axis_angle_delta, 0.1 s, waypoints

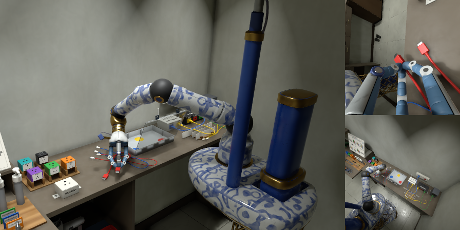R 390 369 857, -61 36 -70, 61 -35 -71, 1, tips 0 -8 146, 10 3 146, -6 2 147. Base. Camera -638 966 1556, 71 -61 -36, -64 -77 5

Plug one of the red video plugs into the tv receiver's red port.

position: 0.6 0.8 7.0; rotation: 0.60 0.72 -0.37 6.4; thumb: 0.0 0.4 -0.2; index: -0.9 -0.3 -0.5; middle: 1.1 -0.4 -0.6
base: 0.0 0.1 0.0
